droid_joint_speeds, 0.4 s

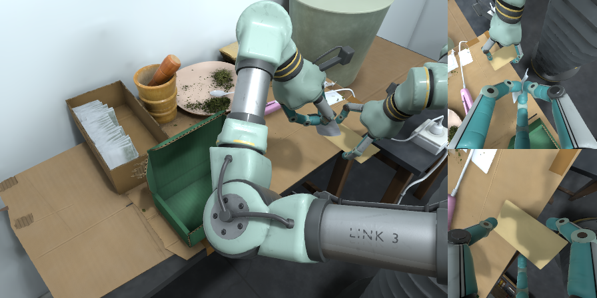R joints 60 28 -88 125 77 -123 -42, 443 -90 19, 44 -4 -90, -89 6 -44, 92, tips 0 -55 147, 46 27 147, -47 27 147. L joints 60 28 -45 99 143 -129 105, 449 77 177, -26 -49 -83, -96 17 20, 2, tips 0 9 145, 8 -5 145, -7 -4 144. Torso joints 327. Base. Camera 179 539 619, 54 -43 -72, -64 -77 -2

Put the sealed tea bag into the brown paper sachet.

[0.00, 0.00, 0.00, 0.00, 0.00, 0.00, 0.00, 0.38, 0.000, 0.003, 0.000, -0.003, -0.002, 0.000, 0.004, -0.002, 0.000, 0.00, 0.00, 0.00, 0.00, 0.00, 0.00, 0.00, 1.00, 0.000, 0.000, 0.000, 0.000, 0.000, 0.000, 0.000, 0.000, 0.000, 0.000, 0.000, 0.000, 0.000]
